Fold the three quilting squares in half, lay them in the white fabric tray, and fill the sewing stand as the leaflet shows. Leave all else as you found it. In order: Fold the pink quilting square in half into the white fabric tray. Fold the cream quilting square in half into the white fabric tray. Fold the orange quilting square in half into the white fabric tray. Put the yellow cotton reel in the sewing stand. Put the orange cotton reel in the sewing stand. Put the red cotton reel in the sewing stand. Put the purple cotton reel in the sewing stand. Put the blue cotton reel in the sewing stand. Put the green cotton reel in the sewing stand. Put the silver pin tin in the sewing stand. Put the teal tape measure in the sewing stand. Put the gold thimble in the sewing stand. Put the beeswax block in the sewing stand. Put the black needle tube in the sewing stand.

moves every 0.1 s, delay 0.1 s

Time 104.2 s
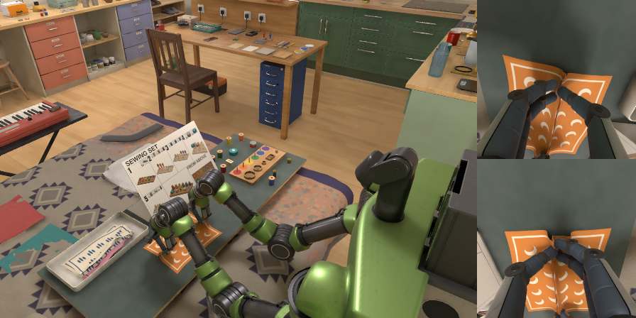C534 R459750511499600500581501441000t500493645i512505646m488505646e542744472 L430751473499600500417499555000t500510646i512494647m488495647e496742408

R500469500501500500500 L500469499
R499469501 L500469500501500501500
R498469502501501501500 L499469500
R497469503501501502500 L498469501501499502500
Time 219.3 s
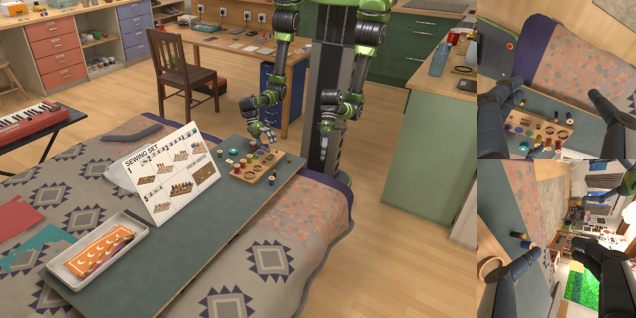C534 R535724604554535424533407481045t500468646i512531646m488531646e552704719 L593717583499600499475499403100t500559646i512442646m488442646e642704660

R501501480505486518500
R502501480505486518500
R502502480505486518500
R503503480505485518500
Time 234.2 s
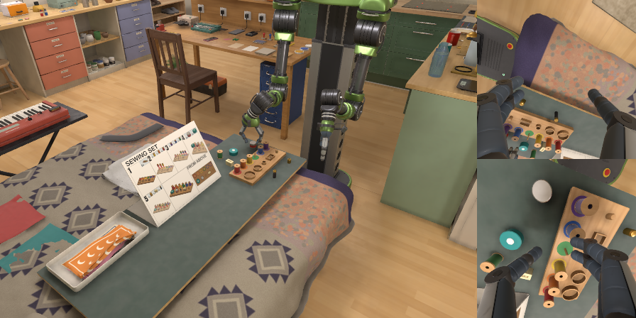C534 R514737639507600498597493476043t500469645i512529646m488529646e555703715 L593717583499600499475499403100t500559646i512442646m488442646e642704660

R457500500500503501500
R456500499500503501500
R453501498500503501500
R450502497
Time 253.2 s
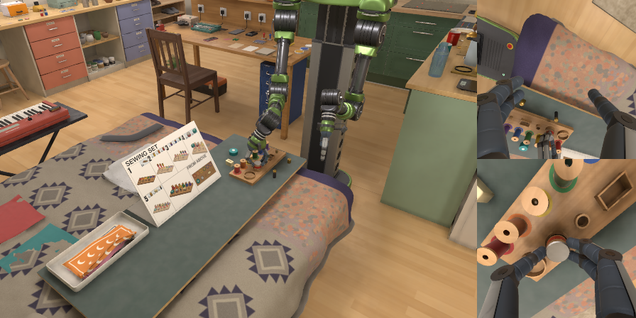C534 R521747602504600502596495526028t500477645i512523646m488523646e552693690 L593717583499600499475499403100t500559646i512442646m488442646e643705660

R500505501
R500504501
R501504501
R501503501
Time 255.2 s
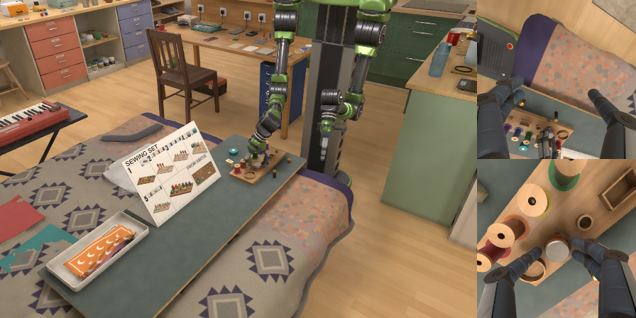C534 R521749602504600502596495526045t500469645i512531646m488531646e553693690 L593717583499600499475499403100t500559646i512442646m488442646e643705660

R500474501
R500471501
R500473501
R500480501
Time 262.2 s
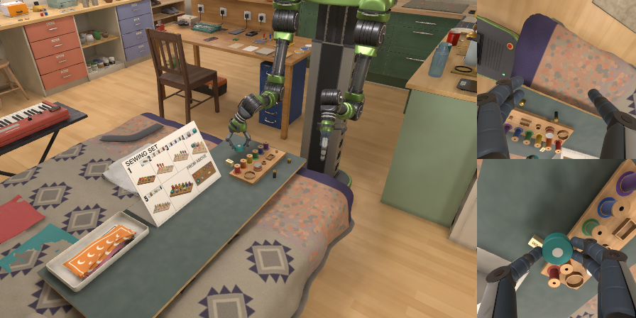C534 R499736623503600500600497506041t500471645i512529647m488529646e547698702 L593717583499600499475499403100t500559646i512442646m488442646e642704660

R513498467t500506499m500496500
R513498468
R513499468
R512500468m500496499
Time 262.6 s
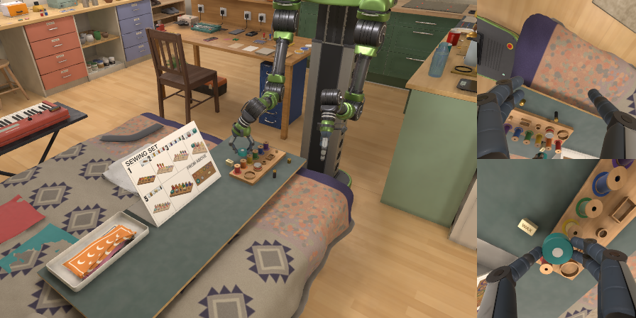C534 R503735612503600500600497506041t500471645i512529647m488529647e547694694 L593717583499600499475499403100t500559646i512442646m488442646e643705660

R511501467t500505499
R510503467i500496499m500497499
R510504468t500504499
R511506469
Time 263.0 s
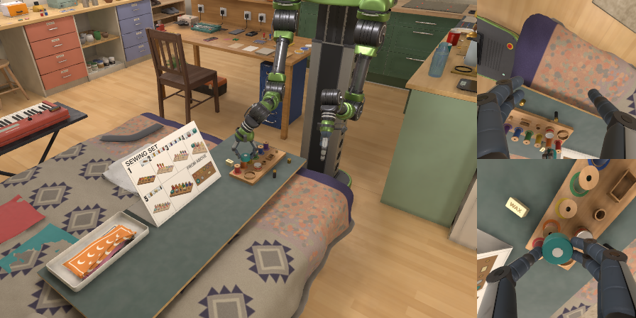C534 R506736601503600500600497506041t500471645i512529647m488529647e547689685 L593717583499600499475499403100t500559646i512442646m488442646e643705660

R510508473t500505499i500495499
R509510477t500506498m500496499
R507511483i500494499
R505511488
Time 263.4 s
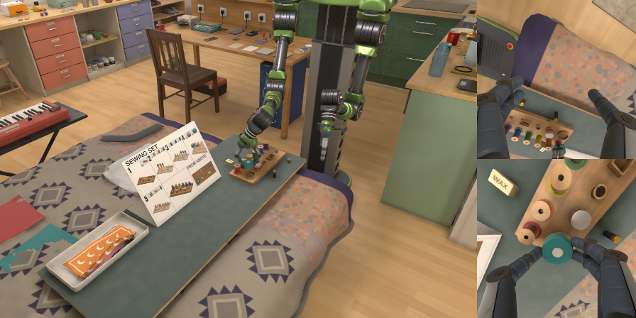C534 R510739592503600500600497506041t500471645i512530647m488529646e547683677 L593717583499600499475499403100t500559646i512442646m488442646e643705660

R503508493t500507499i500493499m500495499
Rt500509499i500492499m500494499
R501501499t500509498i500492498m500493498
Rm500493499
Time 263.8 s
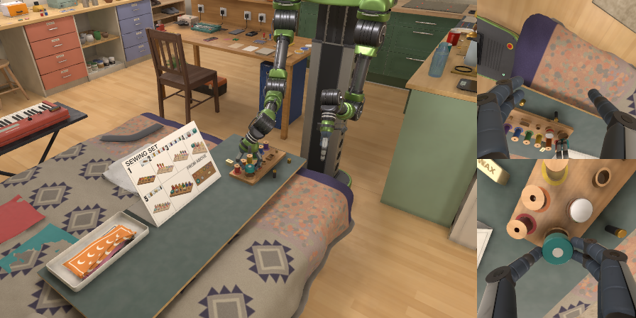C534 R511742588503600500600497506040t500472645i512529647m488529646e547680673 L593717583499600499475499403100t500559646i512442646m488442646e643705660

Rt500507498i500493498m500495499
Rt500506499i500494499
hold
hold
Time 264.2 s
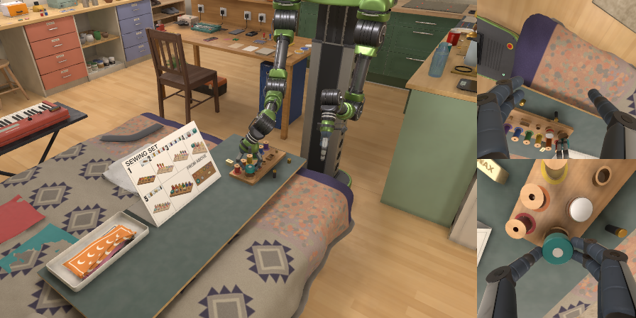C534 R511742588503600500600497506040t500472645i512530646m488529646e547680673 L593717583499600499475499403100t500559646i512442646m488442646e643705660

R499501501499500500500m500496499
R499503501498500500500
R499506501
R500507501498500500500t500506499
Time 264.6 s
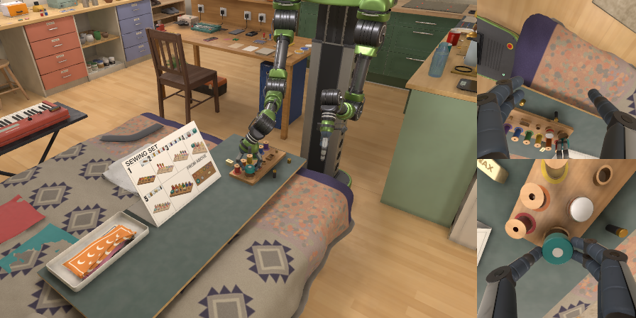C534 R511743588503600499600497506041t500471645i512530647m488529646e547680673 L593717583499600499475499403100t500559646i512442646m488442646e643705660

R500508502
R500508502i500495499
R500507501
R500506501
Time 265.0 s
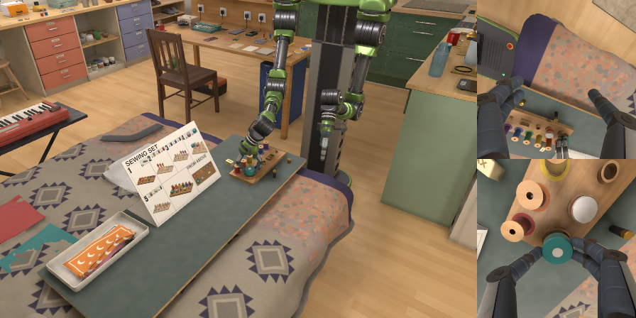C534 R511745588503600498600497506041t500471645i512530647m488529646e547681674 L593717583499600499475499403100t500559646i512442646m488442646e643705660

R500506501
R500506501
R500505501
R500504501
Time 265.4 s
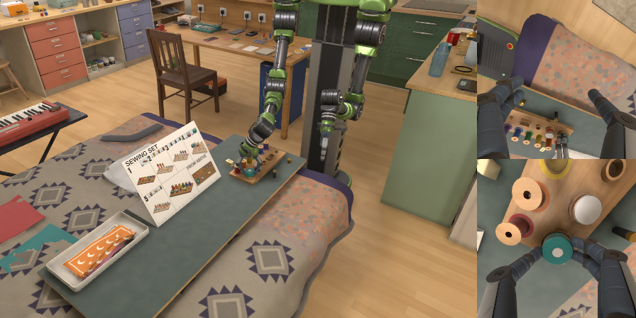C534 R511748588503600498600497506041t500471645i512530647m488529646e547681674 L593717583499600499475499403100t500559646i512442646m488442646e643705660

R500503501
R500503501
hold
hold
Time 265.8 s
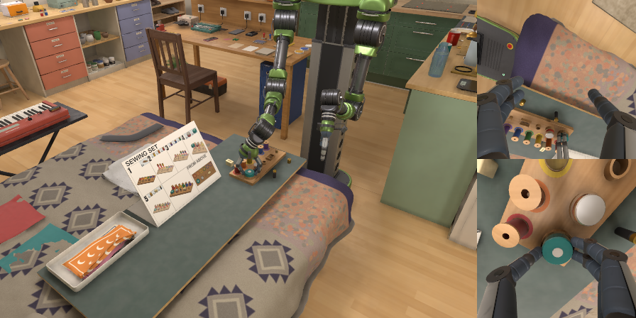C534 R511749588503600498600497506041t500471645i512530647m488529646e547680674 L593717583499600499475499403100t500559646i512442646m488442646e643705660

hold
Rt500505499i500496499m500497500
R501499501t500502500i500499500m500499500
Rt500499500i500501500m500501500
Rt500498500i500502500m500502500
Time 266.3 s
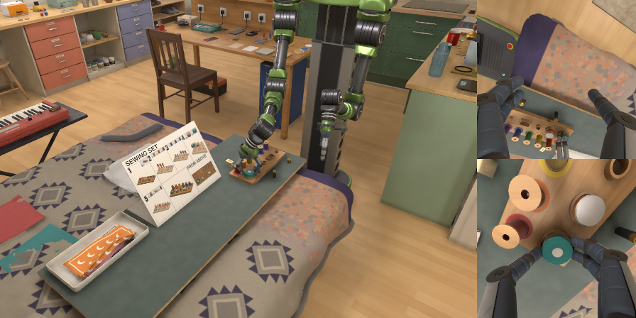C534 R511749588503600497600497506041t500471645i512530647m488529646e547680674 L593717583499600499475499403100t500559646i512442646m488442646e643705660

Rt500497500i500503500m500504500
R500499502t500496500i500505500m500505500
Rt500493500i500505500m500506500
Ri500504500
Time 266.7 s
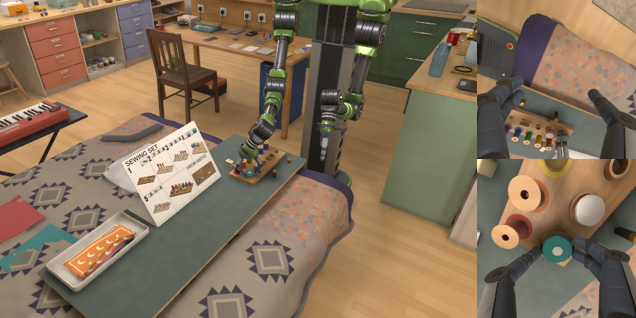C534 R511749588503600498600497506047t500468645i512533647m488532646e547680674 L593717583499600499475499403100t500559646i512442646m488442646e643705660

hold
hold
hold
hold
R500494501e499493497 L500495501e499495499
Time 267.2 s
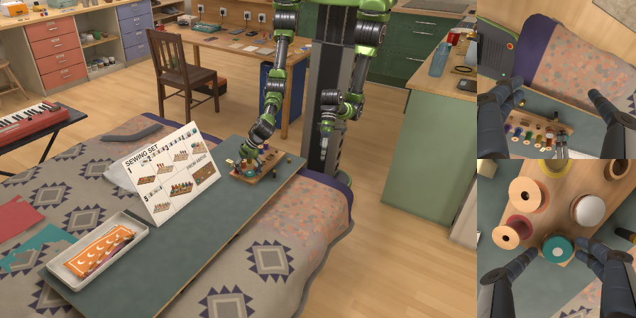C534 R511749588503600498600497506057t500462645i512536647m488536646e547681674 L593717583499600499475499403100t500559646i512442646m488442646e643705660

R500487501e499485497 L500487501e499487499
R500477500e499476497 L500477501e499479498
R500469501e499472498 L500469501e498473497
R500465501e500471499 L500465501e497471496
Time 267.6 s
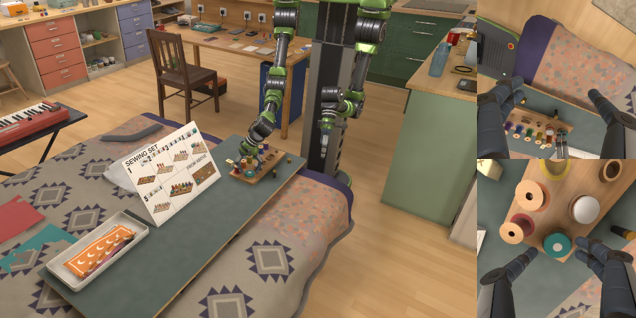C534 R511745588503600498600497506057t500462645i512536647m488536646e547677674 L593712583499600499475499403100t500559646i512442646m488442646e642701660

R500467502e500471499 L500467501e498471497
R500470501e499470498 L500470501e499472498
R500472501e499470498 L500472501e500472499
R500476501e499469497 L501476501e501472501
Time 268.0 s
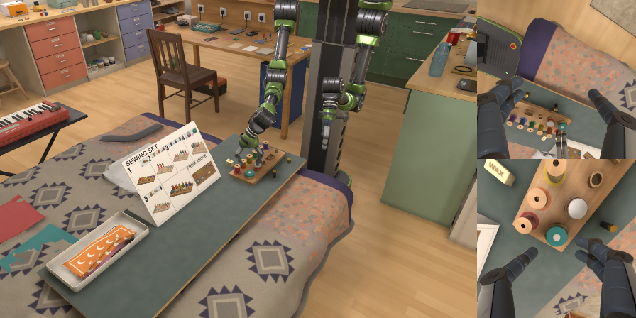C534 R511734588503600498600497506057t500462645i512536647m488536646e547668674 L593702583499600499475499403100t500559646i512442646m488442646e642692659

R501483501e499475497 L501484501e502478502
hold
L500497502
hold
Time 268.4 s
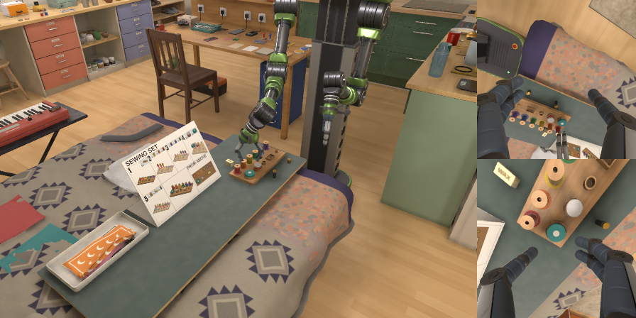C534 R511729588503600498600497506057t500462645i512536647m488536646e547660674 L594697583499600500475499403100t500559646i512442646m488442646e643685660

R500499501
hold
hold
R504499505t500506500i500494500m500495501
R509499508t500501500i500499500m500500501
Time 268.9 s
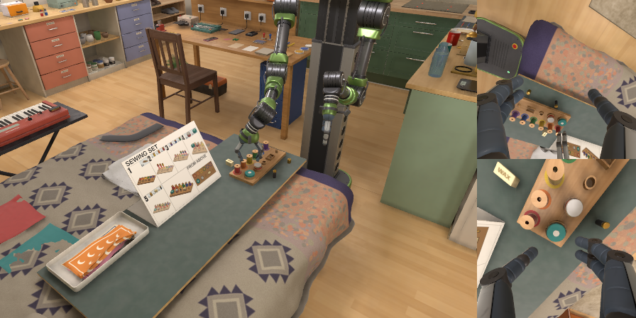C534 R511729588503600498600497506057t500462645i512536647m488536646e547660674 L593697583499600499475499403100t500559646i512442646m488442646e643684660

R515499512501499501500t500507499i500494499m500495500
R521500515t500503500i500497500
R528501520501498502500t500505500i500495500m500495500
R533503523501498501500t500504500i500496500m500495500
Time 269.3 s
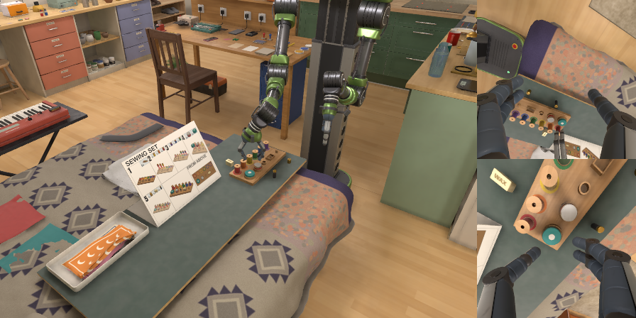C534 R515729591502600498600498506047t500468645i512532646m488532646e549664677 L593697583499600499475499403100t500559646i512442646m488442646e643684660

R536504526501497501500t500504500i500495500m500495500
R537506527501497501500t500505499m500496499
R537507526501497501500t500515496i500489497m500489497
R537508526t500503500i500498500m500497500
